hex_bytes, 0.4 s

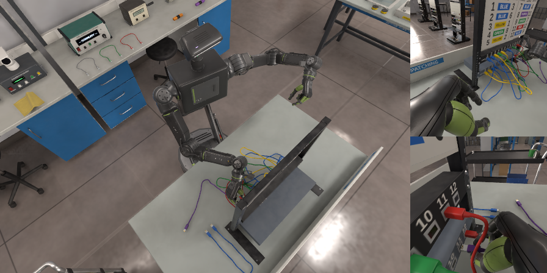R 113 1217 285, 40 78 -49, -79 1 -61, 2, tips 13 34 124, 16 57 126, 6 45 63, -10 43 56, -22 42 51. L 426 1038 804, -61 77 -18, -29 -1 96, 14, tips 15 -26 124, 15 -67 126, 7 -44 74, -10 -40 66, -21 -39 60. Base. Camera 1322, -5 87 49, 100 6 0

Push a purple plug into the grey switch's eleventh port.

7FB8158127BC7F38B8FFF800800800800800800800800800800800800800800800800800800800800800DA2800800800800800800800800800800800800800800800800800800
